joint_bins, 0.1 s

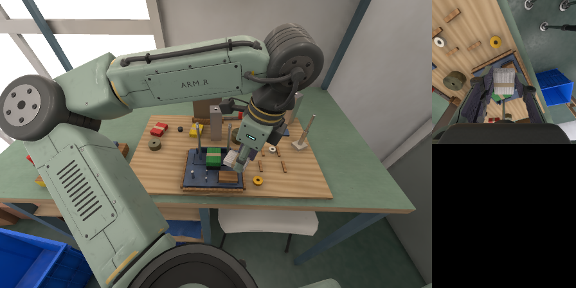R joints -32 109 58 131 -121 -107 30, 472 -169 113, 12 10 -99, -68 73 0, 39. Torso joints 605. Base. Head -17 47. Camera 232 -24 455, 65 -20 -73, -30 -95 0

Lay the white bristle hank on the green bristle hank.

117 126 124 134 130 131 163 77 129 128 128 128 128 128
